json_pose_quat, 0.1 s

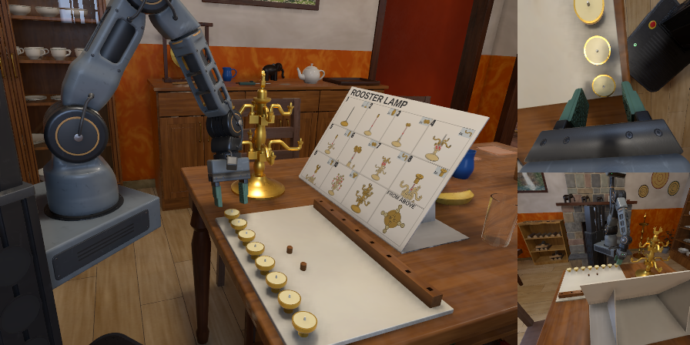R 304 -221 826, -20 -24 -95, -76 65 0, 54. Base. Camera -406 -669 1211, 83 44 -35, 48 -88 4
{"arm": {"position": [0.304, -0.221, 0.826], "rotation": [0.143, 0.413, -0.897, 0.068], "gripper": 0.054}, "base": [0.000, 0.000, 0.000]}

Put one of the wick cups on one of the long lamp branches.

{"arm": {"position": [0.302, -0.222, 0.810], "rotation": [0.144, 0.413, -0.897, 0.064]}}
